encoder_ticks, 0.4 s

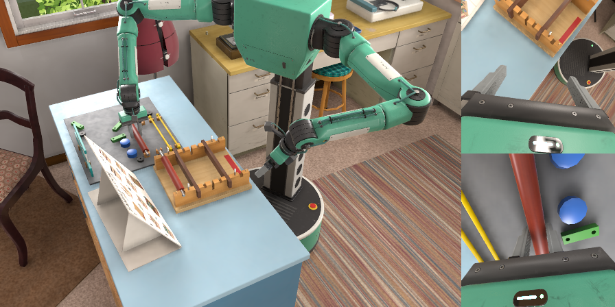R joints 84 66 -122 100 79 -54 -21, 495 -436 29, 0 0 -100, 86 -50 0, 27. L joints 76 61 -82 103 108 -67 -56, 562 244 237, -2 -53 -85, -100 4 1, 110. Torso joints 779. Base. Camera 1602 760 1267, -64 -41 -65, -54 84 0
3006,2796,660,3190,2950,1437,1810,27,2909,2739,1110,3225,3276,1283,1416,110,779,0,0,2048

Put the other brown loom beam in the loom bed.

3071,2833,695,3273,2963,1340,1834,0,2908,2739,1109,3225,3276,1285,1415,110,781,0,0,2048
